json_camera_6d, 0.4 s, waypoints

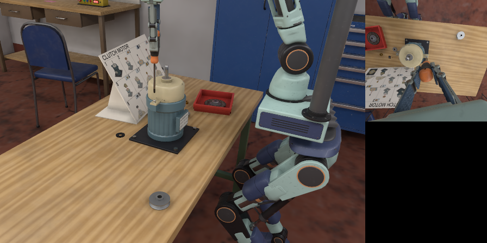R -85 -242 956, -2 88 47, -8 47 -88, 31. Base. Camera 606, 4 -88 -46
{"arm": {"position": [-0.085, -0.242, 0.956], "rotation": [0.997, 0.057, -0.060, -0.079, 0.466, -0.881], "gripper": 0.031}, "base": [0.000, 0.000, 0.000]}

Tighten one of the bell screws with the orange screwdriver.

{"arm": {"position": [-0.085, -0.222, 0.968], "rotation": [0.997, 0.057, -0.060, -0.080, 0.466, -0.881], "gripper": 0.023}, "base": [0.000, 0.000, 0.000]}
